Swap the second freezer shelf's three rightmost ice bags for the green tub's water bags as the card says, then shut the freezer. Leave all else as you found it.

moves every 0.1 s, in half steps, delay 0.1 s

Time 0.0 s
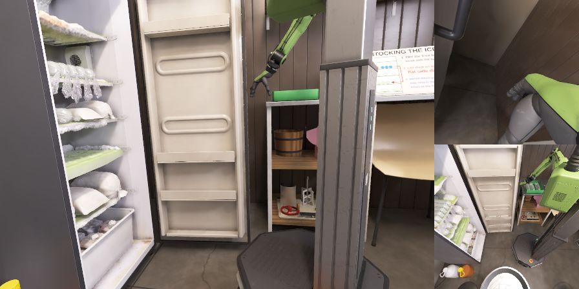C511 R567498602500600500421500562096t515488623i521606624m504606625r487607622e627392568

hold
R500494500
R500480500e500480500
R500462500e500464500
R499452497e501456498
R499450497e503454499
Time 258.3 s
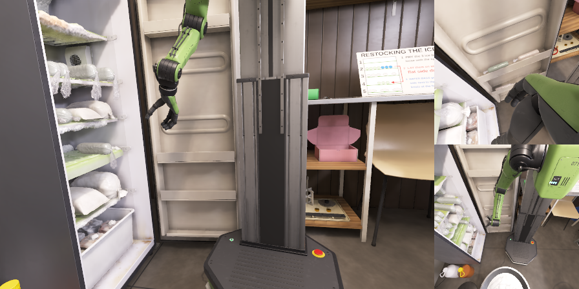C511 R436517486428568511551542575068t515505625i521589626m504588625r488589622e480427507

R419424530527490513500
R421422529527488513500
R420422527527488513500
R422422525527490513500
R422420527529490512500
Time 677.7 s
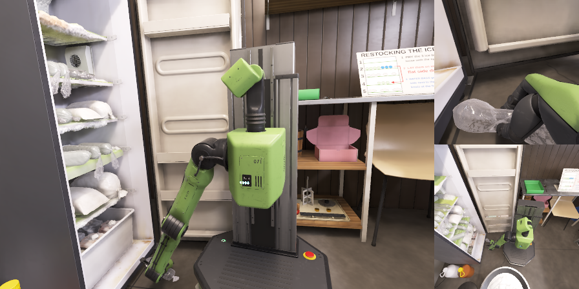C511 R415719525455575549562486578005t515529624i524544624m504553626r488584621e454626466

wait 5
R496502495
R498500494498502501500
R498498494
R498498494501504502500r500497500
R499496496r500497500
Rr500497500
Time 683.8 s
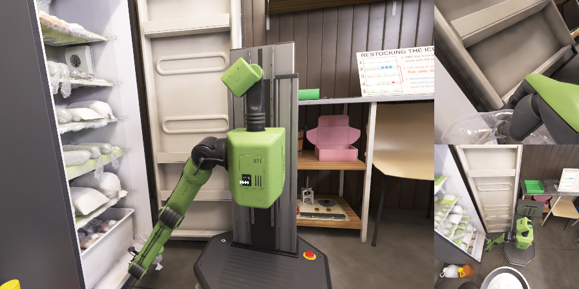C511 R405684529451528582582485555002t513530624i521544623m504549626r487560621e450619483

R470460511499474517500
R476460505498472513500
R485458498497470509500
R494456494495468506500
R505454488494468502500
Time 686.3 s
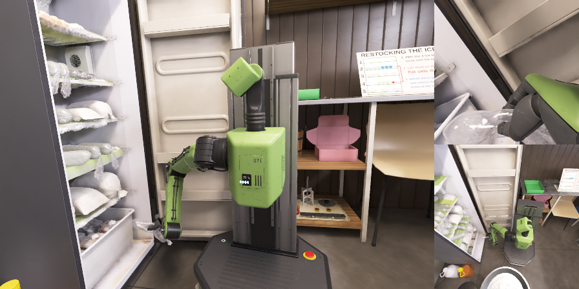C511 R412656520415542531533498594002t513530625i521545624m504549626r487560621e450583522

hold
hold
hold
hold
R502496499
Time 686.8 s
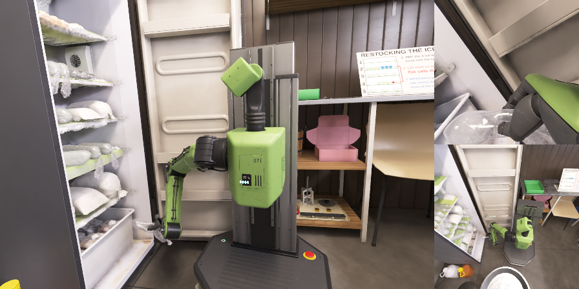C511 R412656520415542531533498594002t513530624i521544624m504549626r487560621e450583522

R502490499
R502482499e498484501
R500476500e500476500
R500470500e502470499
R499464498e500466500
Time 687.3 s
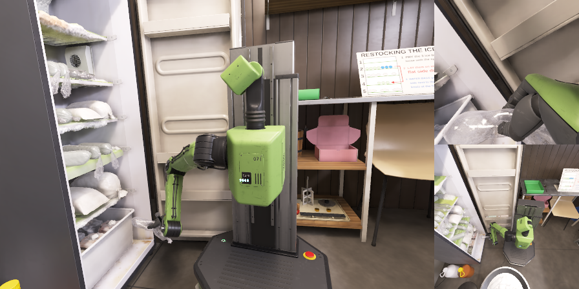C511 R412652520414542531533498594002t513530625i521544624m504549626r487560621e450578522

R501456497e500458500
R502450499e498452501
R501446502e498448501
R500440500e494444502
R499444498e496448501
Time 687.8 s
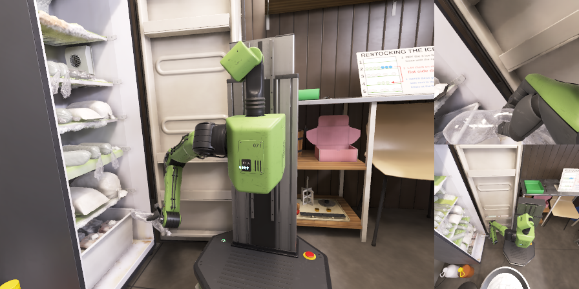C511 R412639520414541530532498595002t513530624i521544624m504549626r487560621e449566523

R500448500e498450501
R500448500e500452500
R500450500e500452500
R500452500e500454500
R500450500e500452500
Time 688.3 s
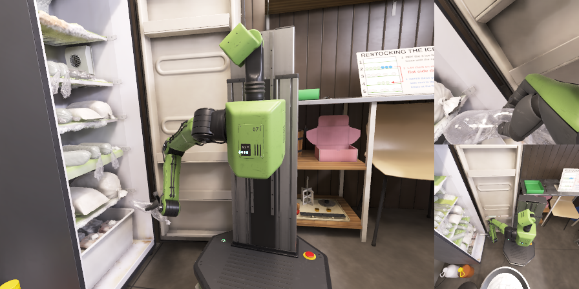C511 R412626520414541530532497595002t513530624i521544624m504549626r487560621e449553522

R502448499e498450501
R502448499e498450501
R500452500e500454500
R500452500e500454500
R500450500e500452500
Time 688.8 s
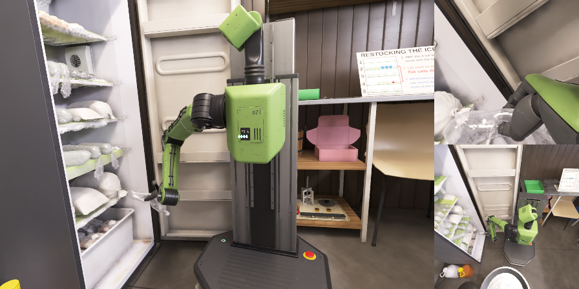C511 R412615519414541530532497595002t513530624i521544624m504549626r487560621e449541522

R500448500e498450501
R500448500e498450501
R500450500e500454500
R502450499e500454500
R502450499e500452500
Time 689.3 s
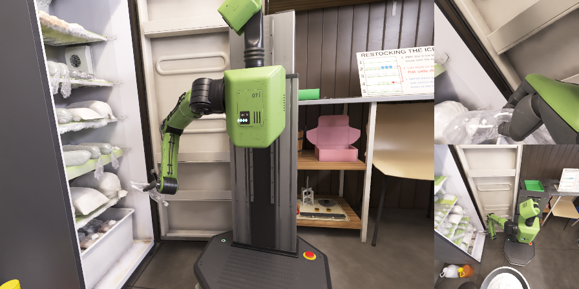C511 R412601520414541530532497595002t513530624i521544624m504549626r487560621e449528523

R500450500e500452500
R500450500e498452501
R500450500e498452501
R500450500e500452500
R500448500e498452501
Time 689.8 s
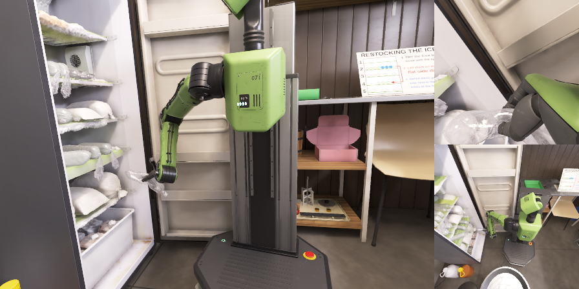C511 R412589520414541530532498595002t513530624i521544624m504549626r487560621e449516523

R502448499e500452500
R502448499e500452500
R500448500e500452500
R500450500e500452500
R500452500e500454500
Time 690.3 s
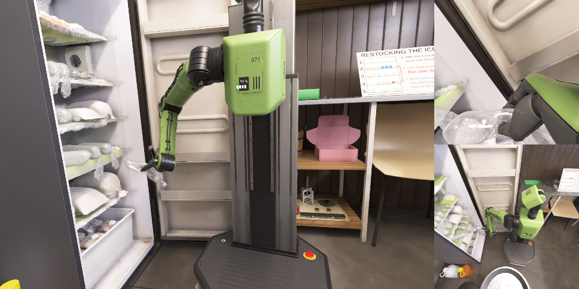C511 R412577520414541530532497595002t513530624i521544624m504549626r487560621e449503523

R502452499e500454500
R502450499e500452500
R500448500e498452501
R500450500e500452500
R500456500e502456499
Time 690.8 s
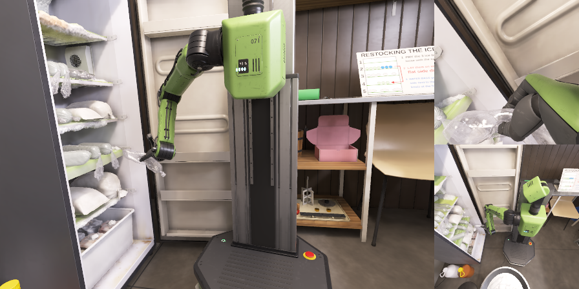C511 R412565520414541530532497595002t513530624i521544624m504549626r487560621e449491523

R502462499e504462499
R502468499e504468499
R501476497e502478499
R502486499e500486500
R502492499
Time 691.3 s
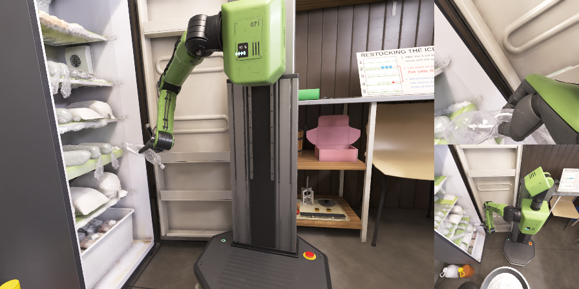C511 R412557520415542531533498594002t513530624i521544624m504549626r487560621e450483522

hold
hold
hold
hold
hold
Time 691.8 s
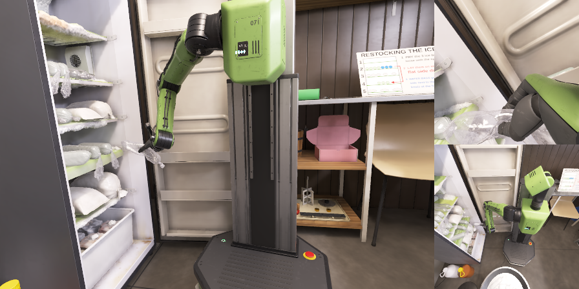C511 R412556520414542531533498594002t513530624i521544624m504549626r487560621e450483522

hold
R502494499e500494500
R502486499e500486500
R502478499e500478500
R502472499e500472500
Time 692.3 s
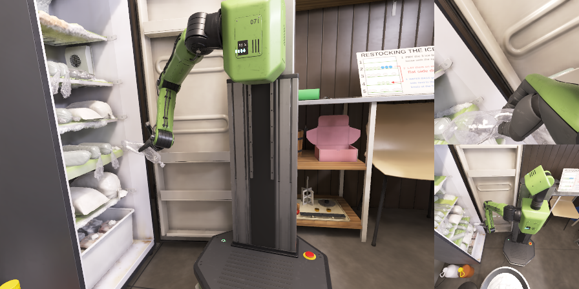C511 R412554520414542531533498594002t513530624i521544624m504549626r487560621e450481522

R502464499e500466500
R502458499e500458500
R502450499e498454501
R502444499e496448501
R500442500e496446501
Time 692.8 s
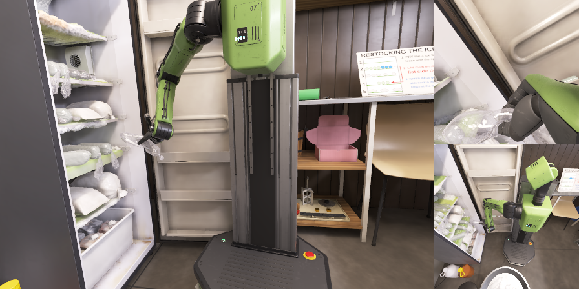C511 R412544520414542531533498595002t513530624i521544624m504549626r487560621e449470523

R499446498e498450501
R499448498e498452501
R502448499e498452501
R502448499e500452500
R502450499e500452500
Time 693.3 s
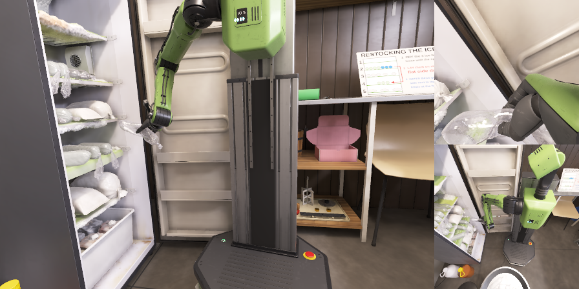C511 R412531520414541530532497595002t513530624i521544624m504549626r487560621e449457523

R500448500e498452501
R500448500e498450501
R500448500e498452501
R502452499e500454500
R502452499e500454500
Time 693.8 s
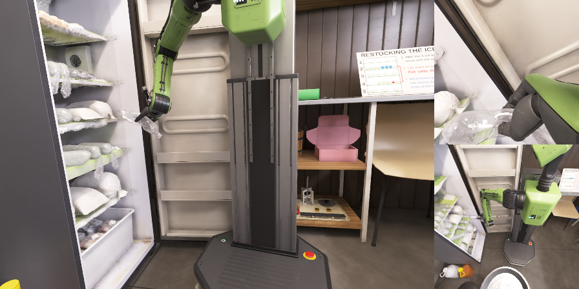C511 R412518519414541530532497595002t513530624i521544624m504549626r487560621e449444523

R502450499e500452500
R500448500e498452501
R500448500e498450501
R500448500m501493496e498452501
R502450499e500452500
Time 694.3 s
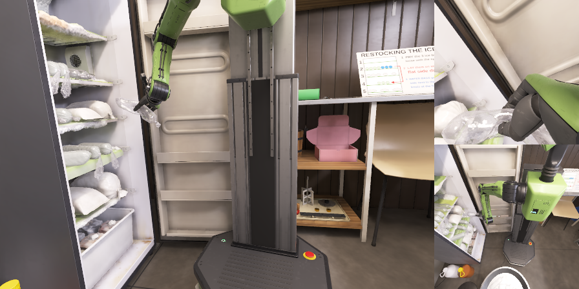C511 R412505520414541530532497595002t513530624i521544624m504549626r487560621e449432523

R502450499e500452500
R502450499e500452500
R500450500e500454500
R500452500e500454500
R500450500e500452500
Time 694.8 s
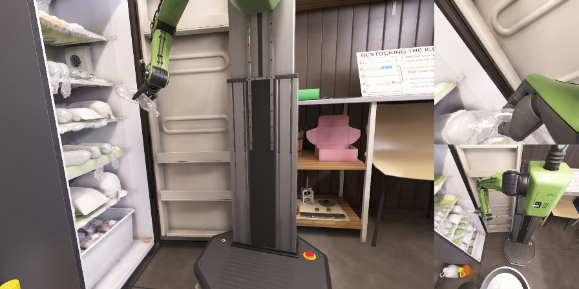C511 R412492520414541530532497595002t513530624i521544624m505549626r487560621e449419522

R502450499e500452500
R502450499e500452500
R502448499e500452500
R502450499e500452500
R502450499e500452500
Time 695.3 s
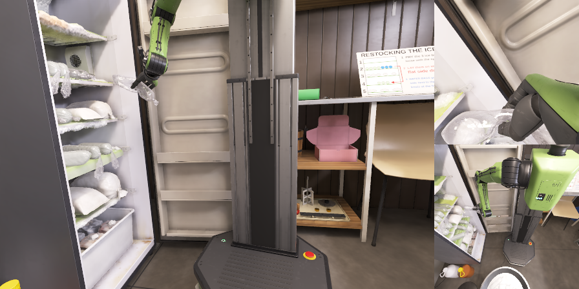C511 R412481520414541530532497595002t513530624i521544624m505549626r487560621e449407523

R500450500e500454500
R499452498e500454500
R501458497e502458499
R502466499e504466499
R502474499e502474499
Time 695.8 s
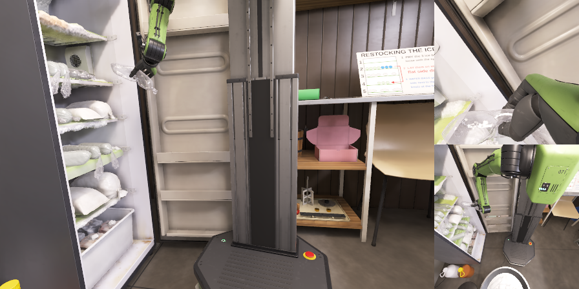C511 R412470520414542531533498594002t512530624i521544623m505549626r487560621e450396522

R502484499e500484500
R502492499
R502496499
hold
hold
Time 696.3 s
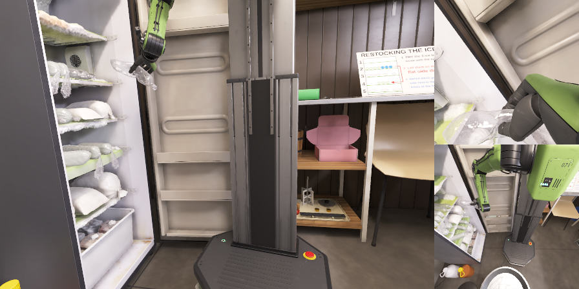C511 R412467520414542531533498594002t512530624i521544623m505549626r487560621e450394522

hold
R483486507508500504500
R463476516516500510500
R450468522519502515500
R446466523520502517500
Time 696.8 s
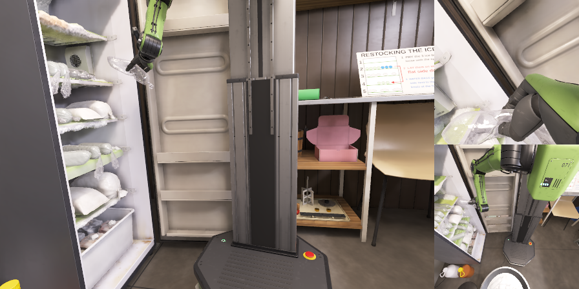C511 R405463523412533534533491594002t512530624i521544623m505549626r487560621e447393521

R444466522519502515500
R442468522517502516500
R442470522515504514500
R441472525515504514500
R441474525514504512500
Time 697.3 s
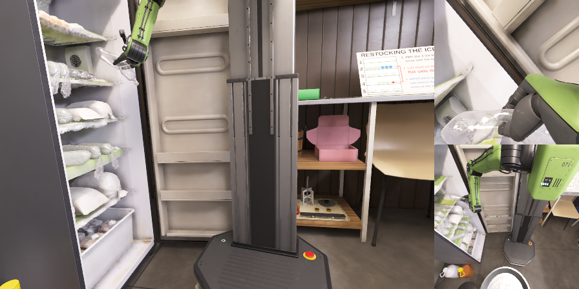C511 R389454529410515540538482591002t512530624i521544623m505549625r487560621e441392516

R438480523514504510500
R436484522511506507500
R435490520506506505500
R433494519501506502500
R432496517499506498500
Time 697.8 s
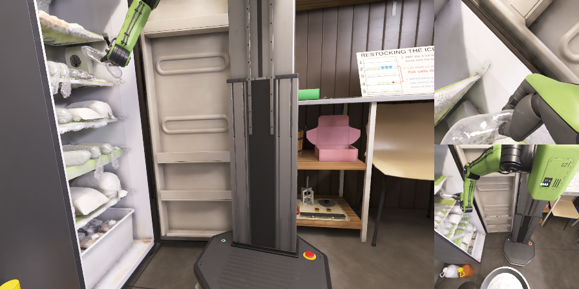C511 R372450535411506546543477587001t511529624i521543623m505549625r487560621e436396510

R432502517496506495500
R434506516493506492500
R442510514493506490500
R450510509492504488500
R458516507490502487500
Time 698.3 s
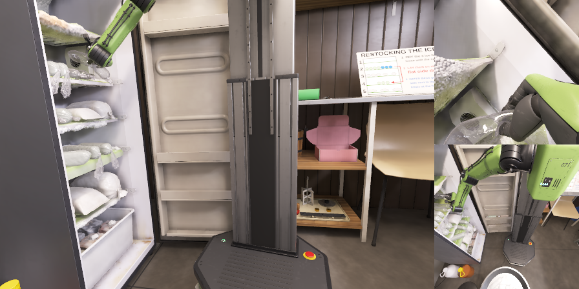C511 R356452539415514550546477586001t510530624i521542623m505549625r487560621e433401503

R462518506490502487500
R466522506489500485500
R466524504488500483500
R470522503489498485500
R473516502490498487500
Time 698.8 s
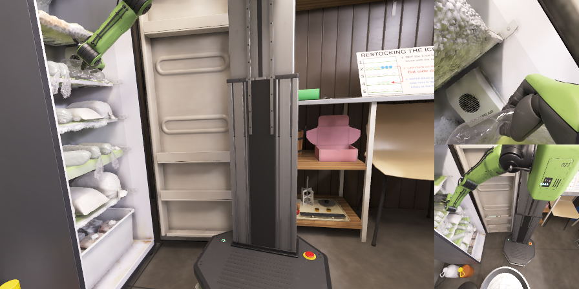C511 R346459541418531548543479588001t510530624i521542623m505549625r487560621e430405495

R478512503490498488500
R480510502491498490500
R482510503491496490500
R482512503493496490500
R490506501496498493500
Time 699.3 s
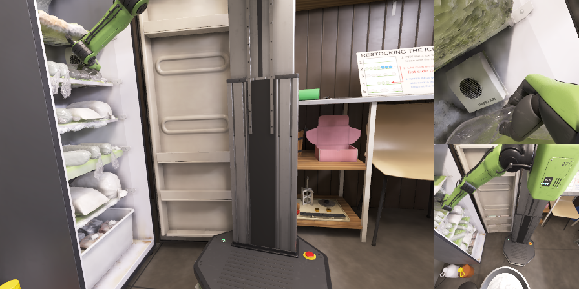C511 R342462542421542544540481590001t511531624i521544623m505549625r487560621e428407489

R496502499
hold
hold
hold
hold
hold
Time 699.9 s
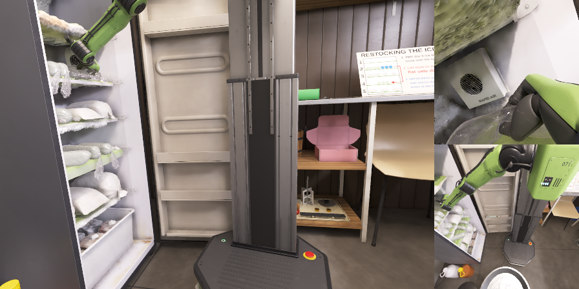C511 R341462542421543543539482590000t511531624i521543623m505549625r487560621e428407488

hold
hold
hold
hold
hold
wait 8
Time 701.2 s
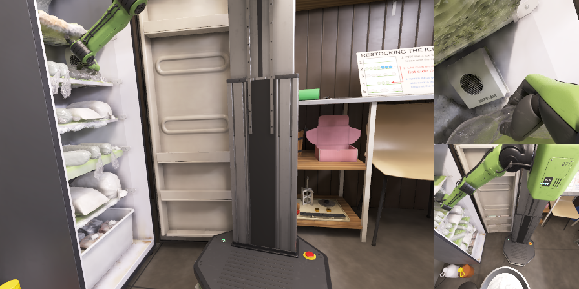C511 R341462541421543543539482590000t510531624i521543623m505548625r487560621e428407488

hold
hold
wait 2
R498500494499496503500
R496504489497494505500
R498506486497492505500
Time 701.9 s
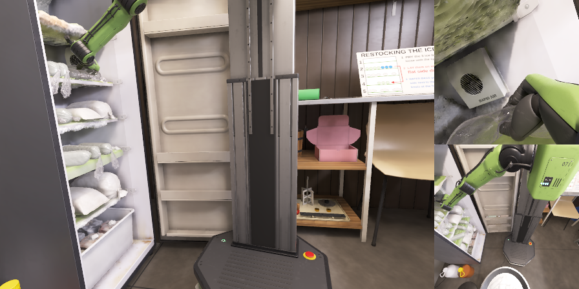C511 R341463541420543542538483591000t511531624i521543623m505548625r487560621e428407489

R500506485497492505500
hold
hold
R499500498
hold
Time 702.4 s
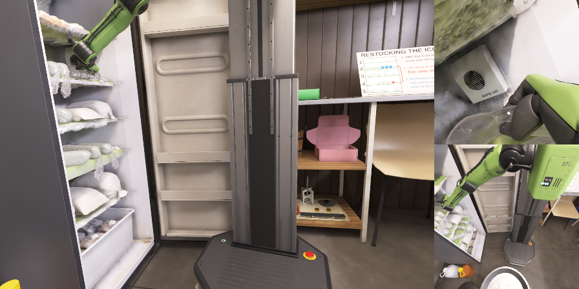C511 R341464539417542538535485593000t510531624i521543623m505548625r487561621e429406491

hold
hold
hold
R500500500t500483501i500504501m500504500r501506500
Rt500482501
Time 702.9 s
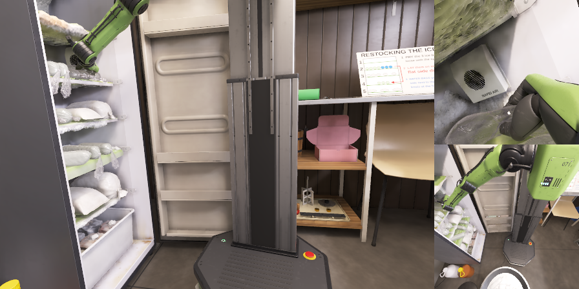C511 R340464538417542538534485593000t511531624i521544623m505549625r487561621e429406491

Rt499482501i500504501m500504500r501506500
Rt499489499i499504501m500504500r500507501
Rt500495500i499504501m500504500r499507501
Ri499504501m500504500r499507501
Rt501500500i499504501m500504500r499506500
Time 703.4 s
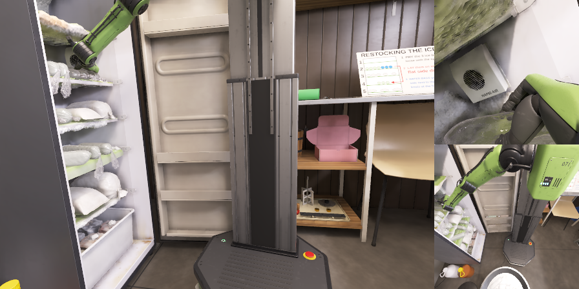C511 R340464539417542538535485593033t509507625i520553626m505558626r488572622e429406491

Ri500504500m499504499r500504500
Ri500504500m499504499
Rt500500499i500504500m500504499
Ri500504500m500504499
Ri500504500m500505499
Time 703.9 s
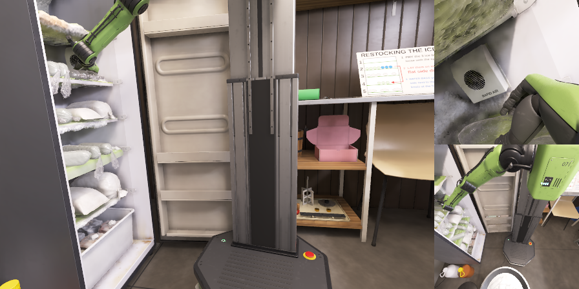C511 R340464539417542538535485593037t510509624i520559626m504564625r488577622e429406491

Ri500504500m500506500
Ri500504500m500507501
Ri500504500m500506501
R504496499503500503500i501504500
R510488497507498508500i501504500
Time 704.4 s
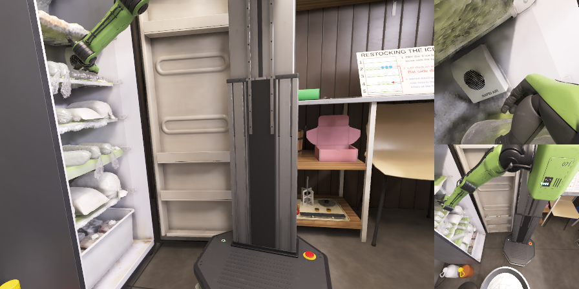C511 R341464539417542538535485593044t510510624i520565626m504573625r488577622e429406492

R521478493509498514500i500504500
R533472492512498517500i500504500
R545472490512500517500i500504499
R553472490512502517500i500504499
R562476485512502517500i500504499
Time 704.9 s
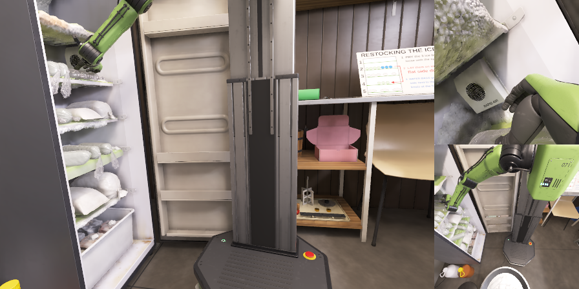C511 R349457536412525540536481591049t510509624i521571626m504574625r488577622e432401501

R574478481512502517500
R583484478509502516500
R589492476506502513500
R592498478503504510500
R590500478500504508500
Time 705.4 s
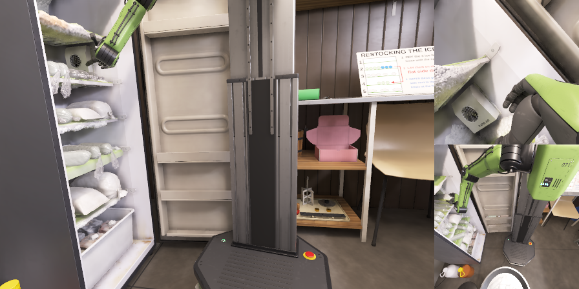C511 R368453532410513542540480590050t510509624i521574625m504574625r488577622e436397510

R579500479
R566502484499504503500
R543502491499504503500
R520500496
hold
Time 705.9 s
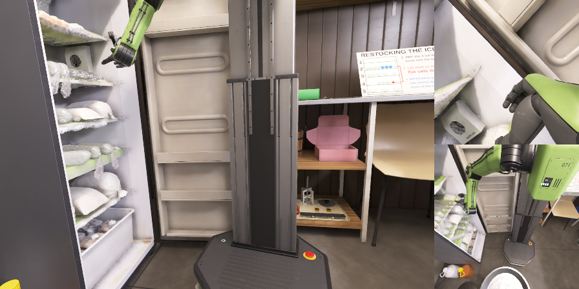C511 R385454528411510545543482589050t510509624i521574625m504574625r488577622e440396513

hold
hold
hold
hold
R501500497
hold
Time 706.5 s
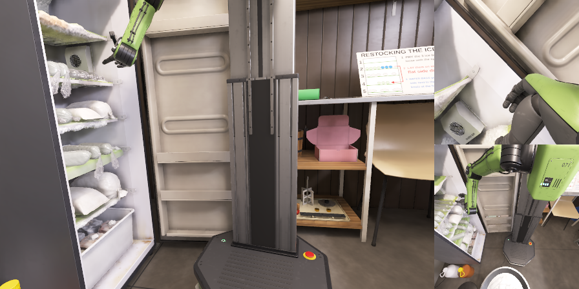C511 R385454528411510545543482588050t510509624i521574625m504574625r488577622e440396513

hold
R503502497496500501500t504502500m500499500r500499500
R523522487481500512500t505507500i500496500m500495500r500495500
R547544475463502524500
R566558465449506533500t502507500i500496500m500495500r500495500
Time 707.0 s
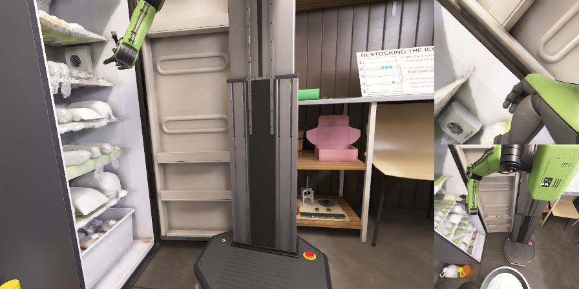C511 R390458525411508544544497590042t514514624i521571625m504570625r488573622e442399514

R573564458442510537500t501506500i500496500m500495500r500495500
R574568456440514537500i500496500m500495500r500495500
R574568454442518535500t500504500i500496500m500495500r500495500
R576566453444522534500t500504500i500496500m500495500r500494500
R576566453444526534500t500504500i500496500m500495500r500495500
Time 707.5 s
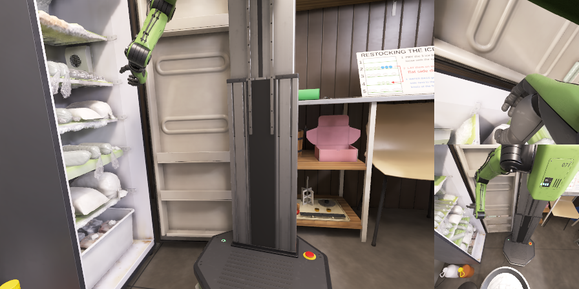C511 R409475515415505553547555569029t515520624i521566625m504563625r488566622e453409515

R576564453444528534500t500504500i500496500m500495500r500494500
R575564452445532532500t500504500i500496500m500495500r500494500
R575562452449536531500t500504500i500496500m500495500r500494500
R575560452450538528500t500504500i500496500m500495500r500494500
R574560450452540528500t500504500i500495500m500495500r500494500
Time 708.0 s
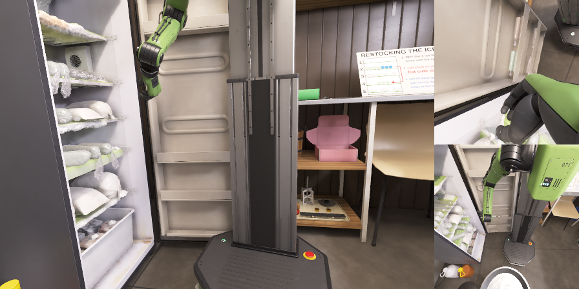C511 R429491503432513572539590520016t515526624i521560625m504556626r488557622e465418514

R574558450453544525500t500504500i500495500m500495500r500494500
R576556449457548524500t500505500i500495500
R577556451458550521500t500505500i500495500
R576556449460552521500t500505501i500495500
R574554450462554520500t500505501
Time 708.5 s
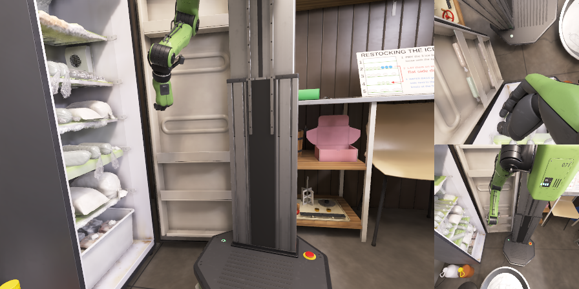C511 R451508490466535587513594467003t515533625i521552626m504551626r488551622e477425511

R574552450466554517500t500505500
R575550452467556515500t500507500
R576550449469558514500t500507500
R576550449471562513500t500506500
R574550450474562510500t500506498i500497499m500498499
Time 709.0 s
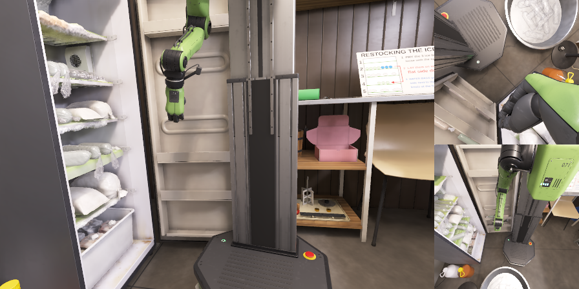C511 R470520479501555583482582446000t515540625i521551626m504551626r488551622e490430507

R575548452476564510500m500499499
R575548452477564507500t500503498i500497499
R576546453479564507500t500503499i500497499
R570542455482560503500t500504499i500496499
R560536463486552502500m500499500
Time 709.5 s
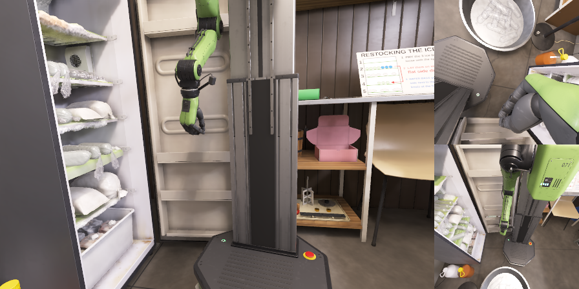C511 R490533466539570560447570452000t515541625i521551626m504550625r488551622e501433501

R537522476492532500500
R514508491496514501500i499497499
Rt500503499i499498499
hold
hold
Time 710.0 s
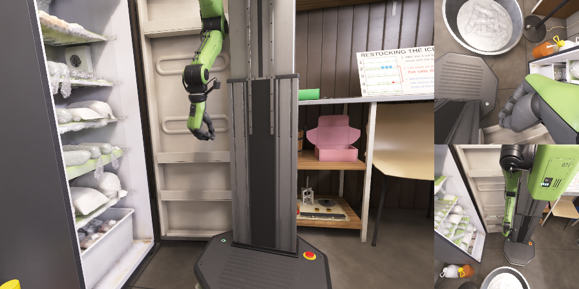C511 R495536462547573550440568458000t514540625i521549625m504549625r488551622e504433500

hold
R501498502
hold
hold
hold
Ri501501500
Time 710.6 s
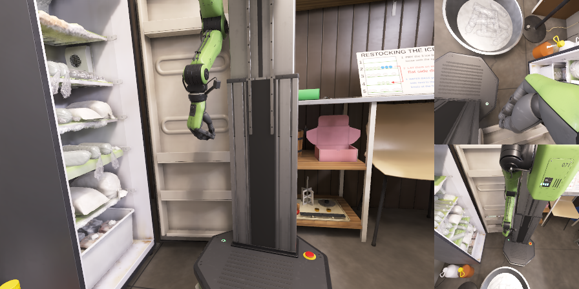C511 R495536463547573551440568458000t514539625i521548625m504549625r488551622e504433500

Rt501504498
B500500499
Rt501503499m500501500 B500500494
Rt501505499m500501500 B500500485
Rm500500499 B499500474
Ri500501500m500499500 B499500464
R501500502t500504498 B499500454
